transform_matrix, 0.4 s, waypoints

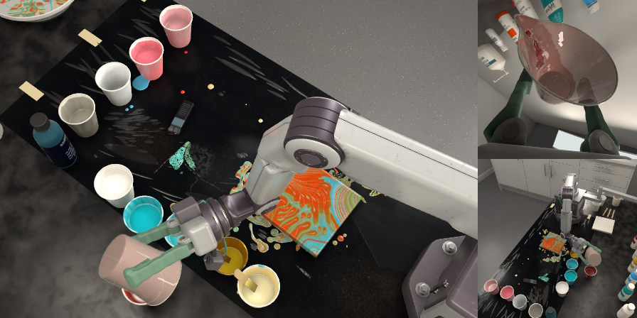R 464 323 205, 41 91 2, -67 29 68, 75. Camera 219 381 954, 26 -34 -90, -80 -61 0
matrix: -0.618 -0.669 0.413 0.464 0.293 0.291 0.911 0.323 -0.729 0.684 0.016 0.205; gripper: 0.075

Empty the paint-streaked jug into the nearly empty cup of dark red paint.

matrix: -0.619 -0.669 0.413 0.464 0.293 0.291 0.911 0.323 -0.729 0.684 0.016 0.205; gripper: 0.073
